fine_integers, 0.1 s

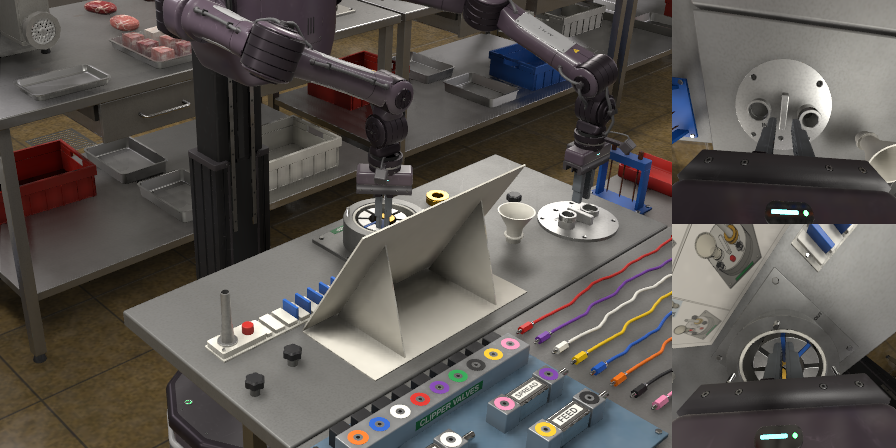R 405 17 81, 1 0 -100, -70 -71 0, 5. L 589 450 70, 0 0 -100, 3 -100 0, 21. Base. Camera 1596 -1192 1013, -65 59 -49, 67 75 1
40545,1700,8073,-29026,11969,-90,483,58887,45050,6962,-31412,-421,-47,2132,0,0,0

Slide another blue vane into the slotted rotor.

40542,1686,8104,-29030,11966,-85,1983,58884,45051,6963,-31409,-423,-41,2132,2,-1,1
